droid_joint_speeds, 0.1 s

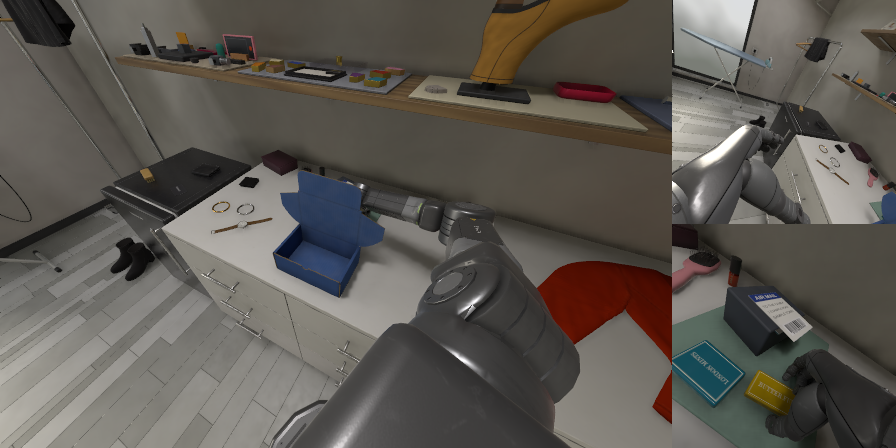R joints 30 66 -41 77 33 -62 88, 472 -599 806, 13 5 -99, 37 -93 0, 35, tips 15 12 125, 15 81 126, 6 44 74, -10 40 66, -21 39 59. L joints 22 35 5 134 54 -79 79, 445 186 1111, 30 -83 -48, -93 -36 3, 96, tips 15 12 123, 21 -106 124, 4 -106 125, -13 -107 122, -28 -104 102. Torso joints 316. Base. Head -46 43. Camera 61 -61 1412, 50 -53 -69, -71 -70 2

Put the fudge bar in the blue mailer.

[0.00, -0.01, 0.00, -0.01, -0.01, 0.01, 0.00, 0.71, 0.000, 0.000, 0.000, 0.000, 0.000, 0.000, 0.000, 0.000, 0.000, 0.000, 0.000, 0.000, 0.000, 0.000, 0.000, 0.00, 0.00, 0.00, 0.00, 0.00, 0.00, 0.00, 0.00, 0.000, 0.000, 0.000, 0.000, 0.000, 0.000, 0.000, 0.000, 0.000, 0.000, 0.000, 0.000, 0.000, 0.000, 0.000, 0.000, 0.000, 0.000, 0.00, 0.00, 0.00]
